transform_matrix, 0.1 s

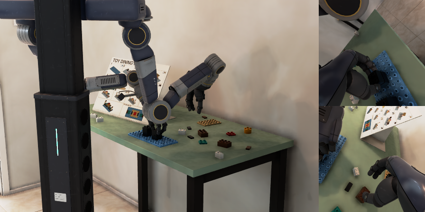R 341 -381 886, 0 0 -100, 71 70 0, 41, tips 15 19 124, 24 74 125, 6 75 125, -10 40 66, -21 39 59. L 255 -237 808, 16 -12 -98, 56 83 -1, 25, tips 15 -24 124, 25 -64 125, 5 -65 125, -10 -43 56, -22 -42 50. Base. Camera -1655 -800 1413, 93 27 -24, 28 -96 -1
right matrix: -0.704 0.710 -0.002 0.341 0.710 0.704 0.005 -0.381 0.005 0.002 -1.000 0.886; gripper: 0.041; thumb: 0.015 0.019 0.124; index: 0.024 0.074 0.125; middle: 0.006 0.075 0.125; ring: -0.010 0.040 0.066; little: -0.021 0.039 0.059
left matrix: -0.815 0.557 0.161 0.255 0.544 0.830 -0.121 -0.237 -0.201 -0.011 -0.980 0.808; gripper: 0.025; thumb: 0.015 -0.024 0.124; index: 0.025 -0.064 0.125; middle: 0.005 -0.065 0.125; ring: -0.010 -0.043 0.056; little: -0.022 -0.042 0.050
base: 0.000 0.000 0.000

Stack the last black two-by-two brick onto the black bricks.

right matrix: -0.704 0.710 -0.002 0.341 0.710 0.704 0.004 -0.382 0.005 0.001 -1.000 0.885; gripper: 0.040; thumb: 0.015 0.018 0.124; index: 0.024 0.075 0.125
left matrix: -0.815 0.558 0.159 0.255 0.546 0.830 -0.116 -0.237 -0.196 -0.008 -0.981 0.799; gripper: 0.010; thumb: 0.019 -0.060 0.111; index: 0.022 -0.047 0.119; middle: 0.006 -0.048 0.118; ring: -0.010 -0.044 0.056; little: -0.021 -0.042 0.050
